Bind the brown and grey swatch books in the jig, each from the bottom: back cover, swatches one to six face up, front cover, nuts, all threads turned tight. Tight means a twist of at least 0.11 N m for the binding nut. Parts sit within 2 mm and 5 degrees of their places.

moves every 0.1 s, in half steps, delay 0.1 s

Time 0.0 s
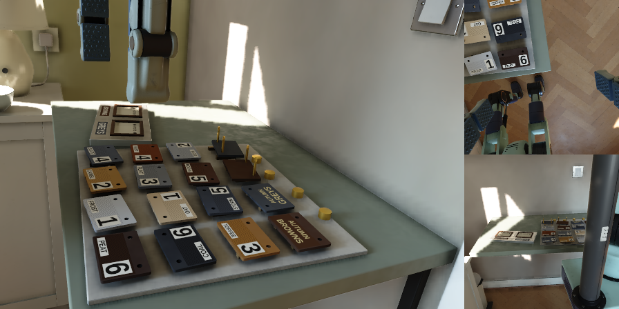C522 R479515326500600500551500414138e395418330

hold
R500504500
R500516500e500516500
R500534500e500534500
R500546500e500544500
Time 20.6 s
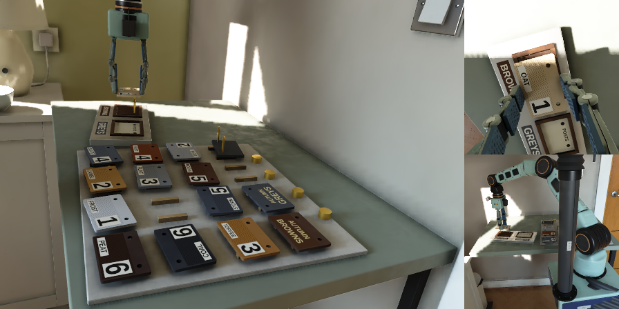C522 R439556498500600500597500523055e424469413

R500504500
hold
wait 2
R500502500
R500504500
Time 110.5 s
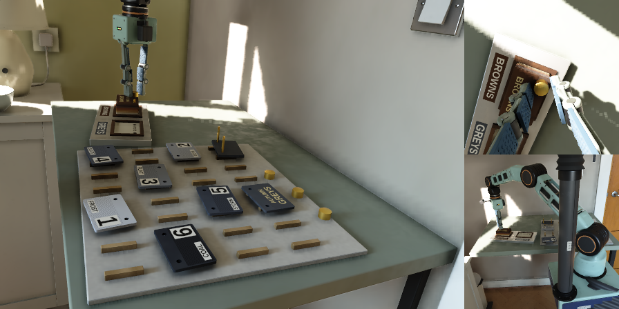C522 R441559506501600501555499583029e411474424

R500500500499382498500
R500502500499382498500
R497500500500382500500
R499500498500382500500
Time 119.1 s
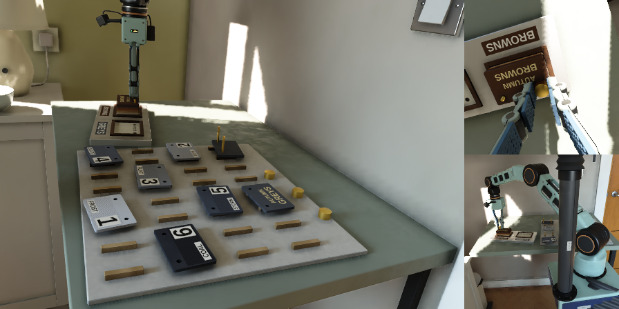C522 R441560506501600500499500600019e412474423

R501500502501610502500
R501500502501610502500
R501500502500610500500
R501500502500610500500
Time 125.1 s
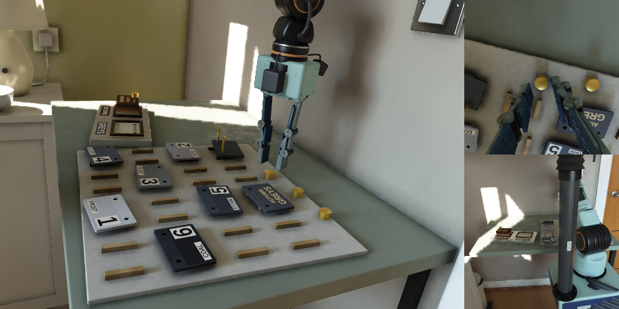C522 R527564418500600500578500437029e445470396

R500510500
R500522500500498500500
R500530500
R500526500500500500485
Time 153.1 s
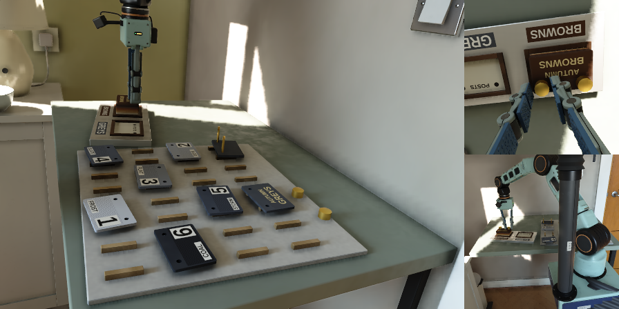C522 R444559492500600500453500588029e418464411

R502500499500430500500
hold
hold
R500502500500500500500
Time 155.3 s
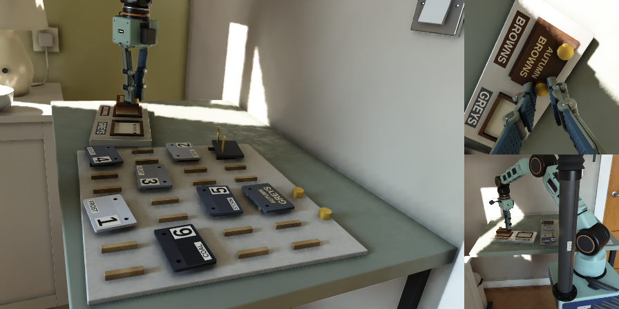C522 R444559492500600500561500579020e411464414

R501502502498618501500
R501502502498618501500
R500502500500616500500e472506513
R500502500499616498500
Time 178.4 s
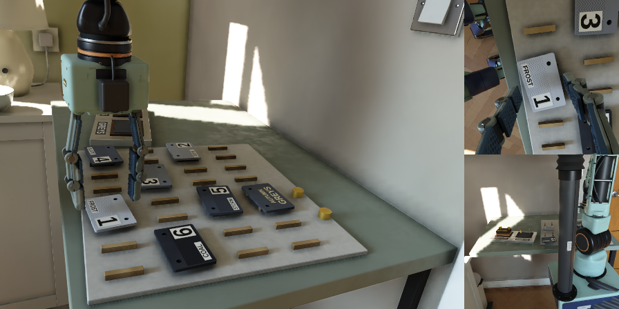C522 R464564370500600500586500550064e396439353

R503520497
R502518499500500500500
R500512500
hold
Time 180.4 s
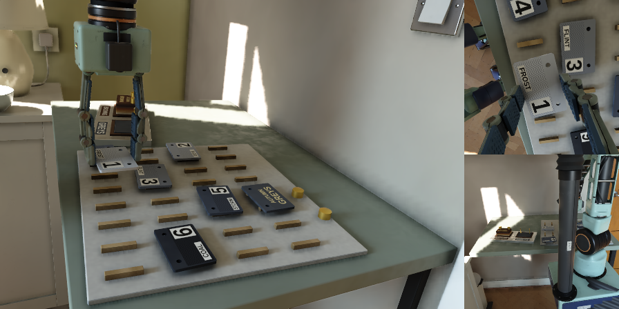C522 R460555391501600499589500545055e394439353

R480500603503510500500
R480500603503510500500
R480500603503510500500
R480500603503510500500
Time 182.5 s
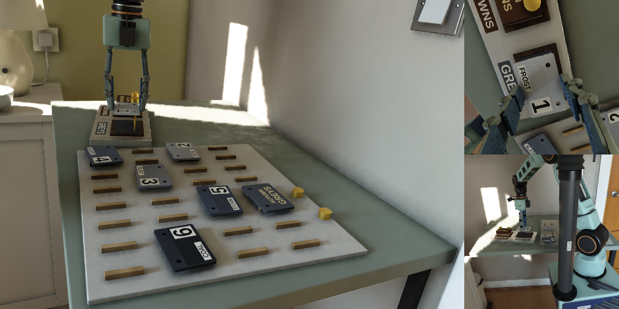C522 R447557464501600500597499524055e402450396

hold
R500502500499502496500
R500504500
R500508500
R502510499
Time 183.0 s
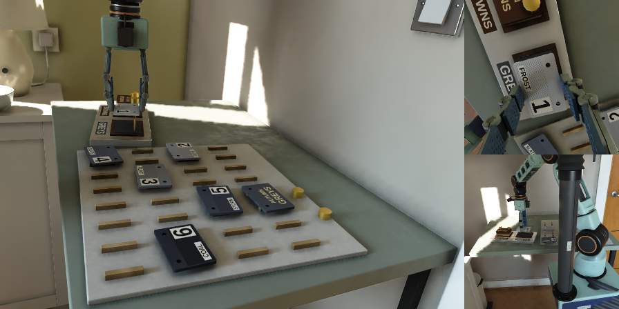C522 R446558464503600500597497523055e402450396

R502512499
R500512500
R500512500
R500510500
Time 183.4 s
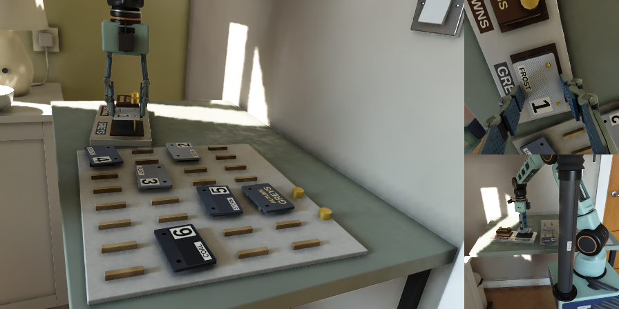C522 R447561464503600500597498523055e402450397

R500510500
R500512500
R500512500
R500512500500500503500
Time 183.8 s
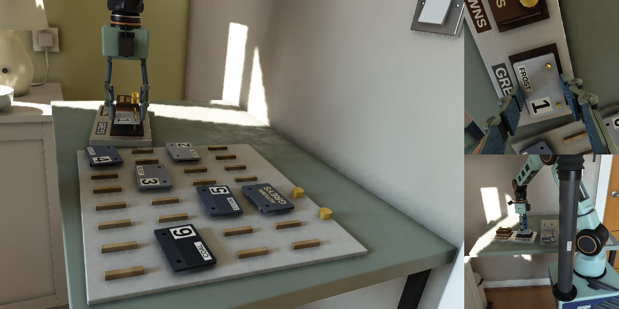C522 R447563464503600500597498523055e403451398

R500510500
R501510502
R500510500
R502512499501500502500
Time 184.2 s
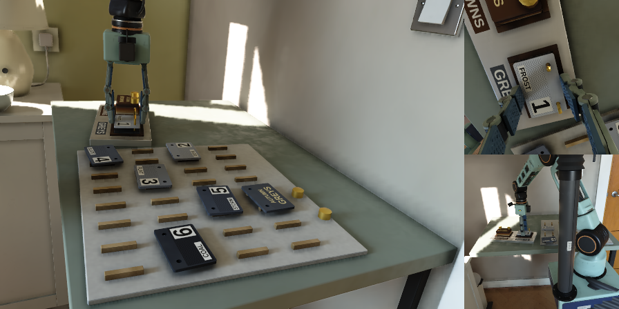C522 R447565464501600500597499523055e404452399

R502512499
R500508500
R498504501
hold
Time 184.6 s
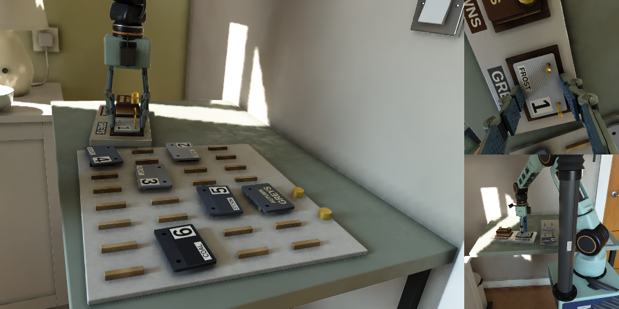C522 R447567464501600500597499523055e404452400

hold
R500500500500500500510
R502500499500500500509
hold
R500500500
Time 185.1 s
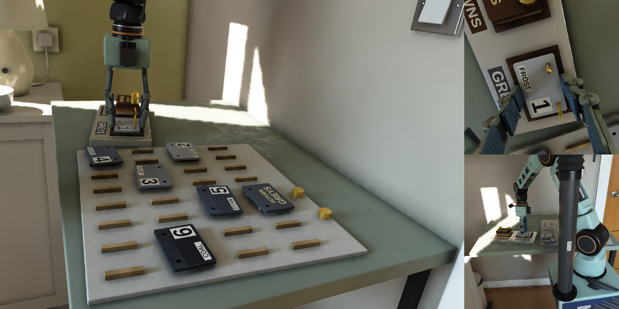C522 R447567464501600500597499523061e404452400

R500492500
R502476499
R515468487500498500500
R544472468
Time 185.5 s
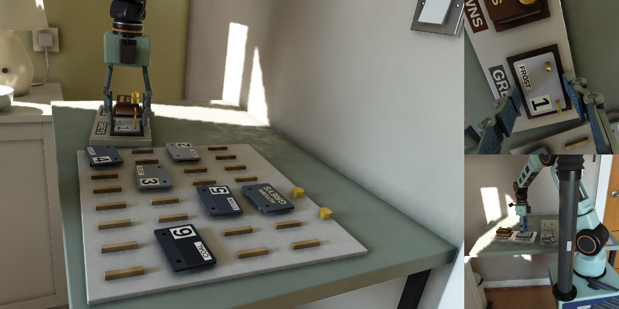C522 R447565464501600500597499523064e404452399

R566480452500496500500
R577490443500492500500
R577496443500492500500e524500488
R577500443498492501500e526502494
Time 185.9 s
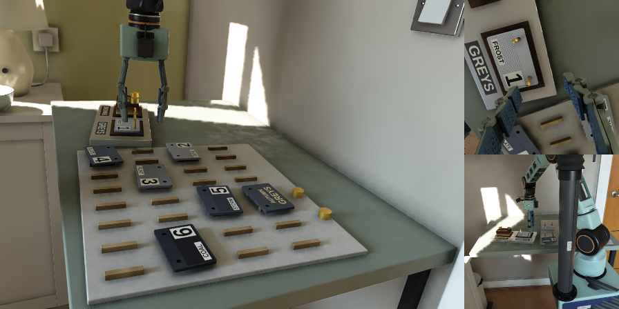C522 R462560453500600501596499528064e409450393

R576504444498492501500e532504494
R576506444500492500500e533506493
R566508452500494500500
R548512464499496498500
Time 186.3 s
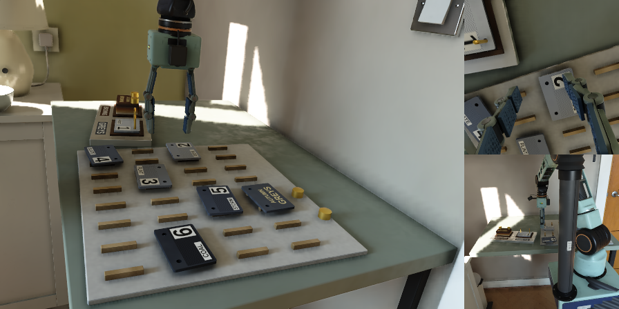C522 R476561441499600500595501533064e414451392

R529512481
R512506492
hold
hold
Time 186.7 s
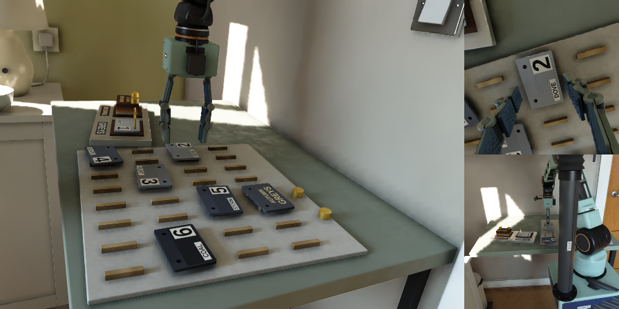C522 R484563436500600500594500534064e418452392

hold
R498514501
R497526503
R497530503
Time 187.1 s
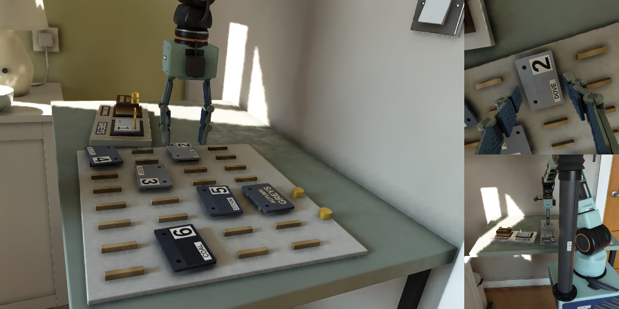C522 R483565436500600500594500534064e418452393

R498522501502500499485
hold
R500502500
hold
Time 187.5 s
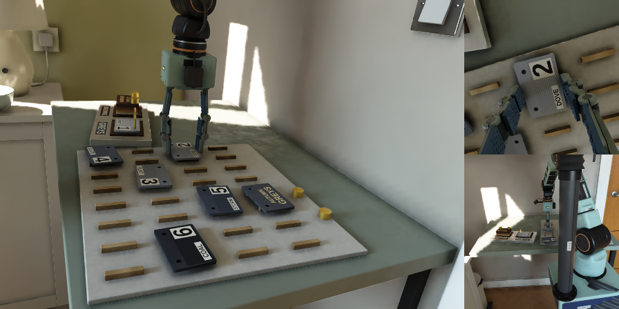C522 R483569436500600500594500534055e419453394

R500498500
R498484501500500500493
R498470501500504500504
R493462504500516500500
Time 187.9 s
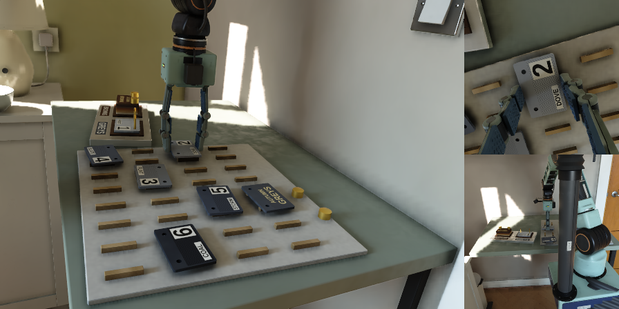C522 R483566437500600500594500534055e419453393

R488462508498530501500
R483466514498552501500
R477472517498572501500
R473478520500586500500e469496510
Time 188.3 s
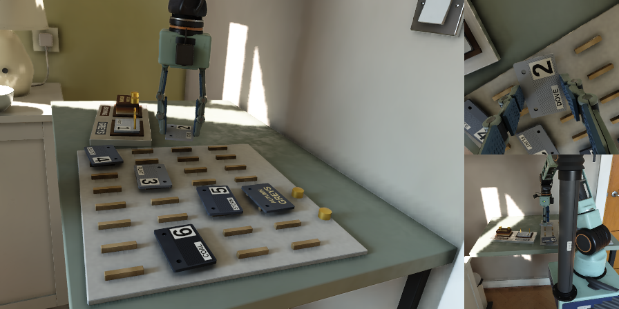C522 R479558439500600500600500496055e414451392

R471482522500594500500e468498514
R468488522500596503500e470500515
R467492523500598503500
R467496526500598500500
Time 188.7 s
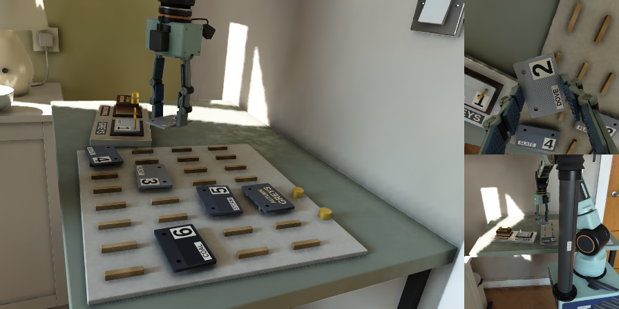C522 R473555444500600500578500438055e409450395

R467500526500598500500
R467500526498598501500
R467500523498598501500
R467500523500598500500e466506518
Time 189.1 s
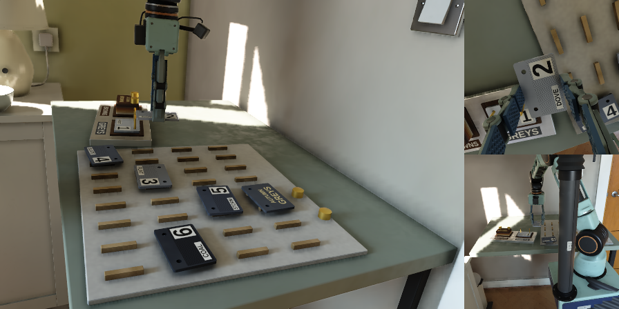C522 R466555449500600500515500401055e403451398

R467500523500598500500e463508521
R467502526500598500500e464510523
R467502526500598500500
R465500524500596500500
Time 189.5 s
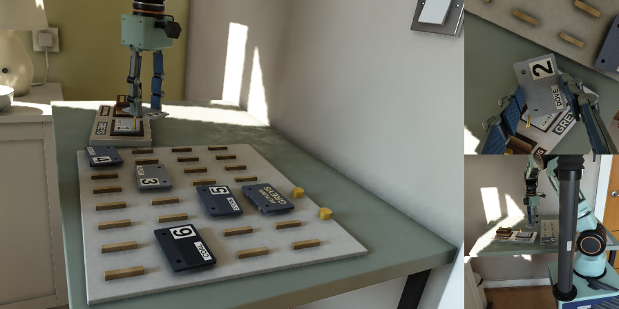C522 R459555455501600500445501417055e395452402

R465500524498592501500
R467502526498574501500
R468502524500556500500
R470502523500534500500
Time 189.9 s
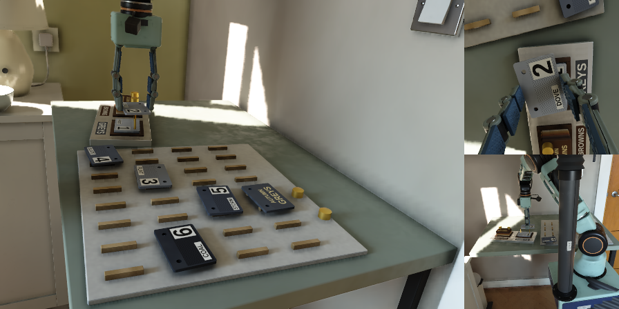C522 R451555460501600500407501464055e388455406

R473502520500518500500
R485506513
R494506502
R502506499
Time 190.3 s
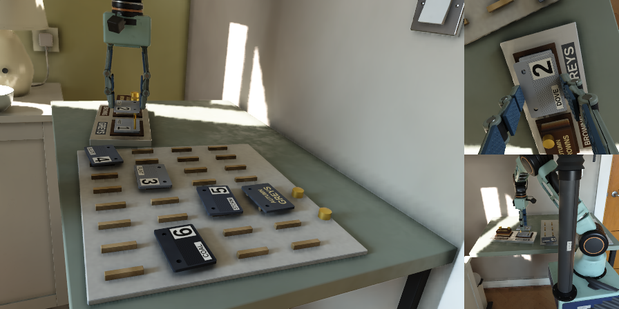C522 R447556464501600500403501476055e384456408

R500504500
R500504500
hold
hold
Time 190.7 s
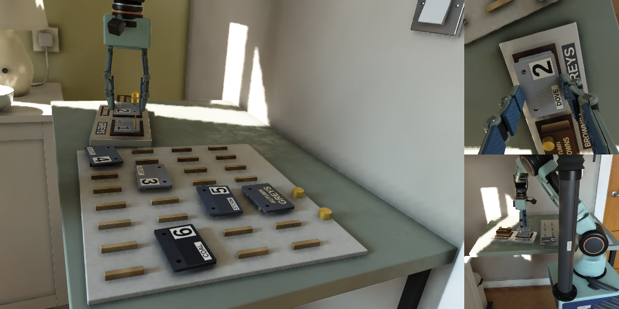C522 R447557464501600500403501476055e384457408

hold
R500502500e493504504
R500504500503502497500
R500506500
R500508500
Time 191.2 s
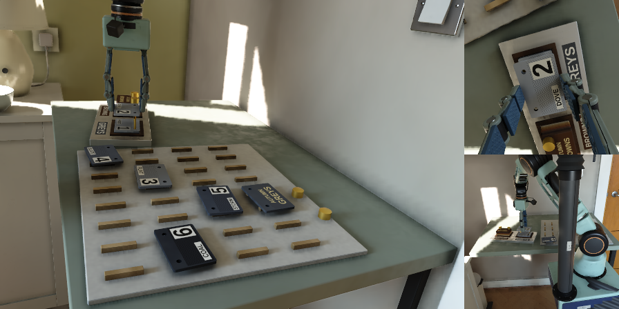C522 R447557464502600501403502476055e383457408

R500512500
R500512500
R501510502
R501510502
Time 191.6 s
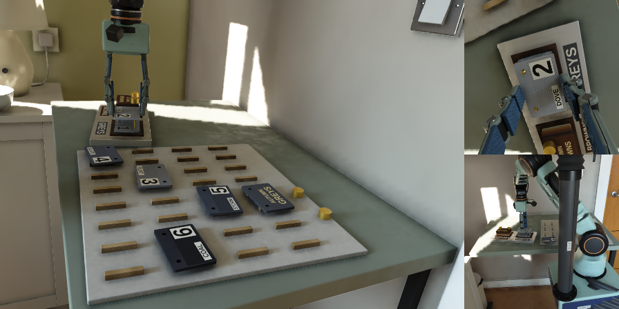C522 R447560464502600501403502476055e383458409

R500510500
R500512500
R500512500
R500512500
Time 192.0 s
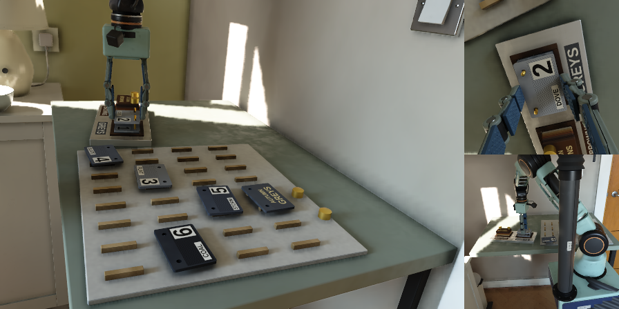C522 R447562464502600501403502476055e383458410

R500510500498500501500
R500510500
R500512500
R500512500501500502500
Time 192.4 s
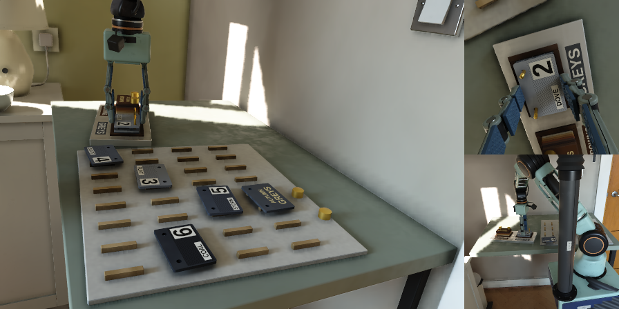C522 R447565464501600500403501476055e384459411

R502510499500500503500
R502506499
hold
hold
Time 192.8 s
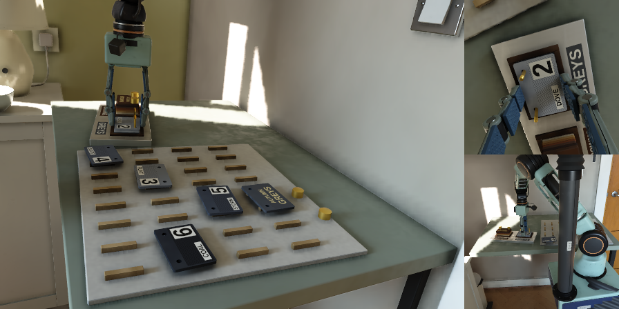C522 R447566464500600500403500476055e384460412

R500500500
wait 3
R500500500500500500510
R500500500500500500509
hold
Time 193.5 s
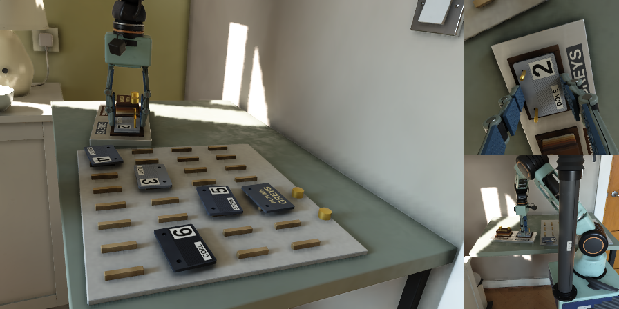C522 R447566464500600500403500476058e384460412

hold
R502494499
R504478492
R511468473
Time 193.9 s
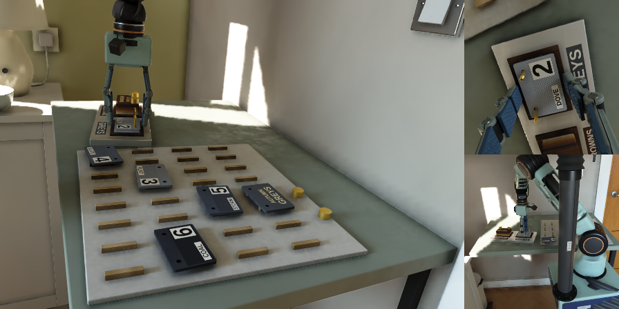C522 R447566464500600500403500476064e384460412

R526472438500498500500
R538480412500496500500
R544490400500496500500
R544498400500496500500
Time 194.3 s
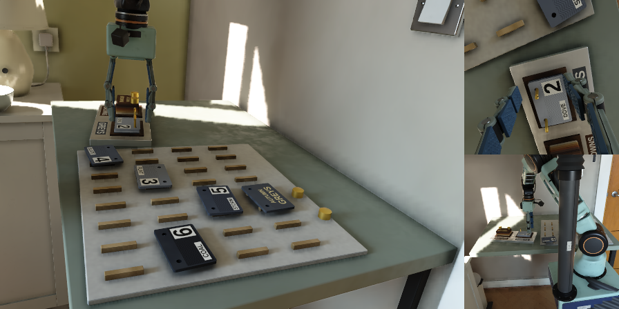C522 R452560452501600500403501475064e387453404

R545502402498496501500
R544502400498494501500e524482467
R545502402
R543504403499496498500
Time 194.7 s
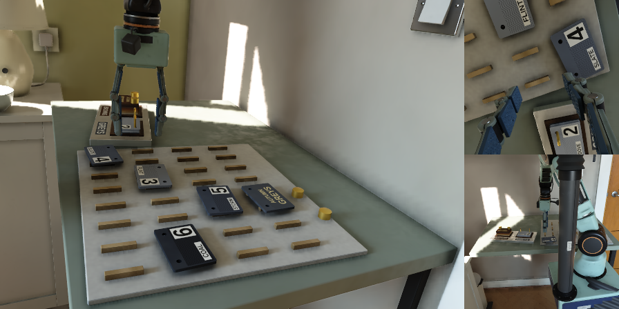C522 R463559427500600501404500471064e394447392

R545506402499496498500
R538512412498496501500
R528518437
R517518462499498498500
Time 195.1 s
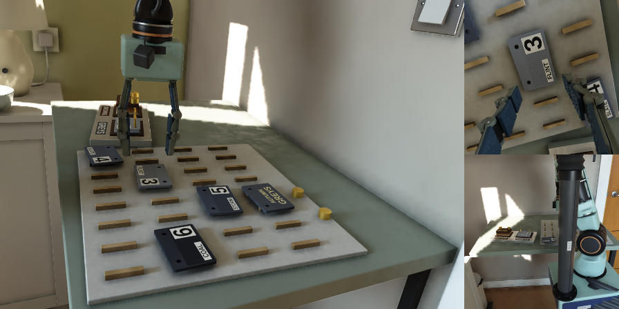C522 R471561408499600501405500469064e398445387

R507510484
hold
hold
hold
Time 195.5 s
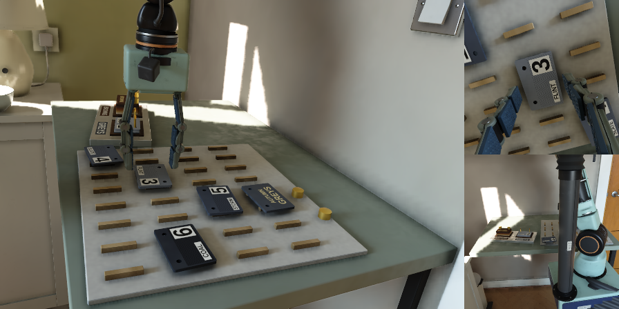C522 R473563403500600500405500468064e400446388

R503510500499500498500
R503520500496500498500
R502524499
R502520499
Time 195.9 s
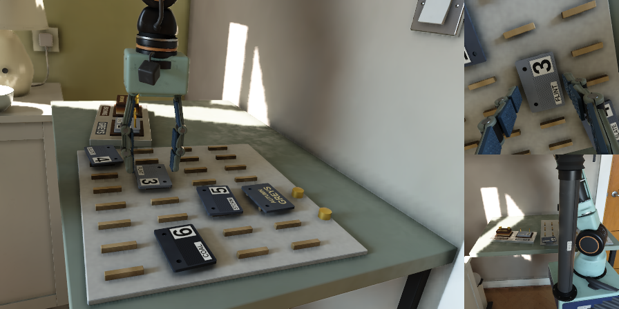C522 R474566403501600498405500468064e401447391

R500510500
hold
R500500500
R502500499502500499485
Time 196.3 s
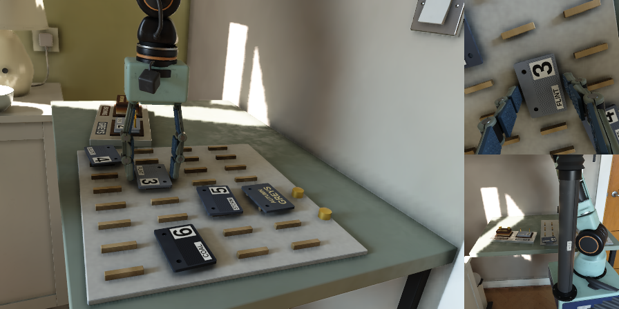C522 R474568403501600498405500468064e402447392

R500500500
R500500500500500500500
R500500500
hold
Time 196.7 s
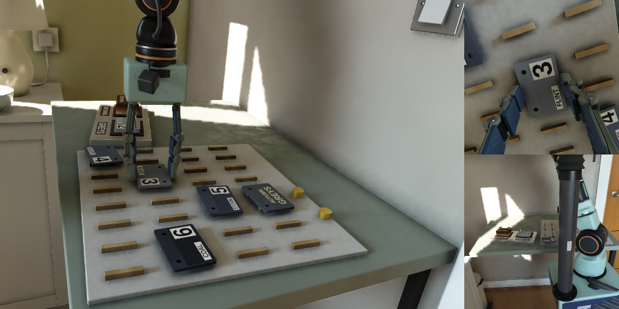C522 R474568403501600499405501468055e402447391

R500500500500500500493
R500498500500500500504
R498482501
R495464507
R488448526
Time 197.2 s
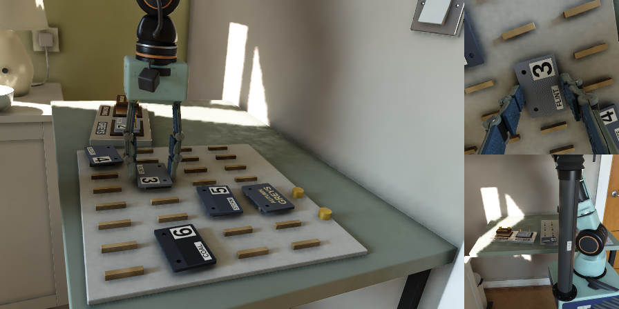C522 R474567403501600499405501468055e401447390

R479442549500502500500e470492483
R467456570498504501500
R462476585500504503500
R461492590501504502500
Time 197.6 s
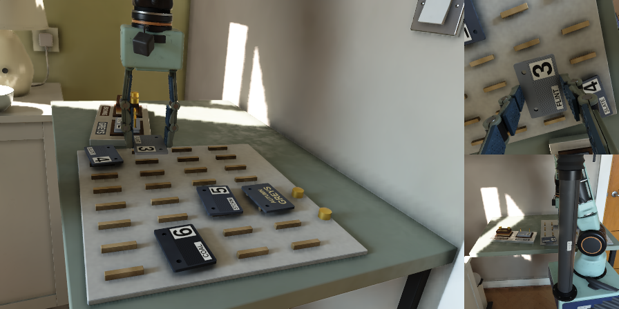C522 R469555413501600499405501469055e395445387

R458498590501504502500
R458500590501504502500
R461500590503504500500
R458500590503504500500
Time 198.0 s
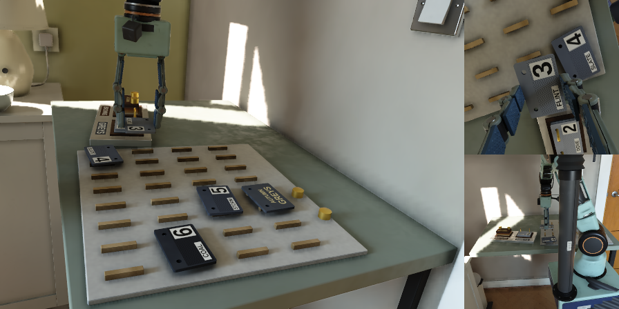C522 R461554433500600499404500472055e390448394

R460500589500504500500
R460500589501504502500e478528545
R462502585503504500500
R471502564
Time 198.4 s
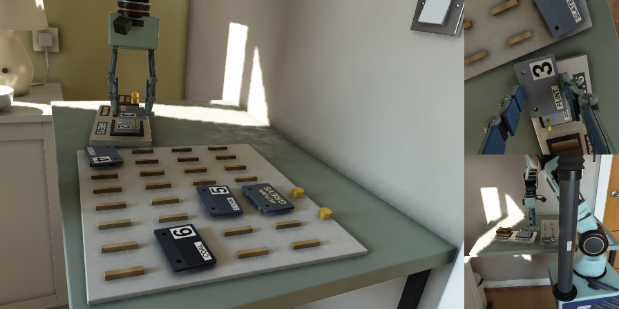C522 R451555456500600499403500476055e385455406

R481502542
R491504521
R498506507
R501506502
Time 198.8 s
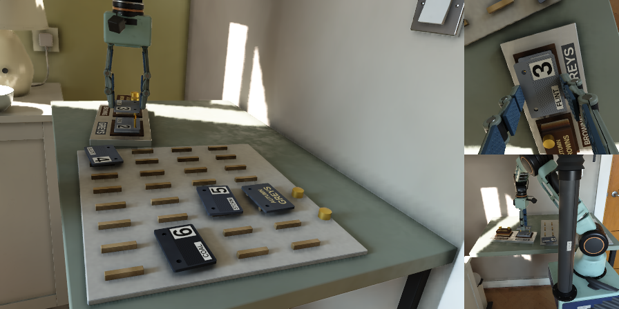C522 R447555464501600500403501476055e384457408

R502506499
hold
hold
R500500500
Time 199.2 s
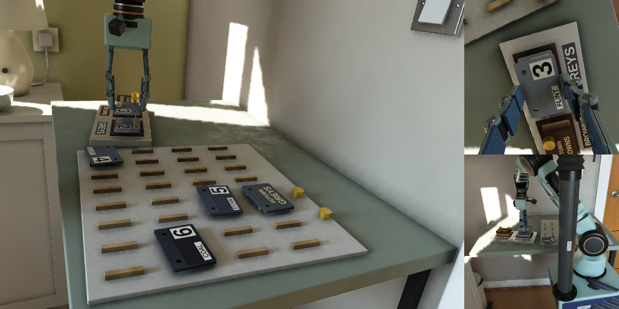C522 R447557464500600500403501476055e384457408

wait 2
R500502500
R500504500497500500500
R500506500
R500508500
R500510500
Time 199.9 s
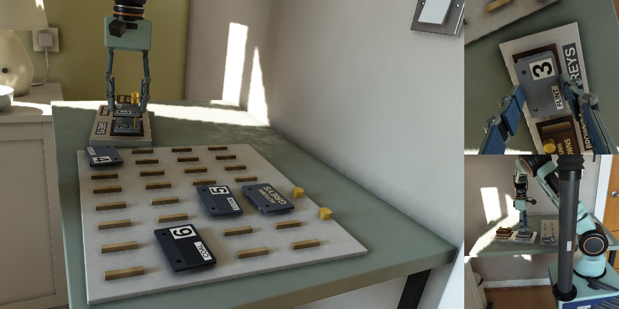C522 R447558464501600499403500476055e384458410

R500512500
R500512500
R500510500
R500510500
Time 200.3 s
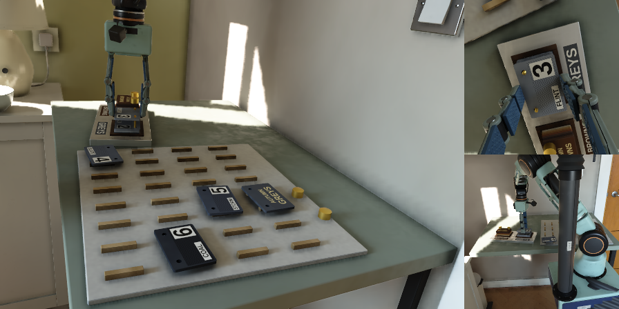C522 R447560464501600499403500476055e384458410

R500512500
R500512500
R500512500
R500512500503500500500
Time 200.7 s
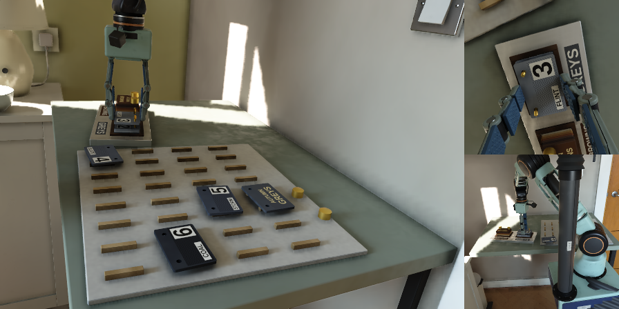C522 R447563464500600499403500476055e384459411

R499512498
R500510497
R500506500
R500504500
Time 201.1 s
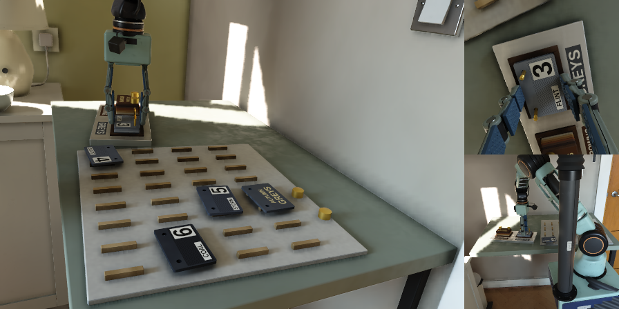C522 R447565463500600501403500476055e384459411

hold
R500502500500500500500
R500500500
hold
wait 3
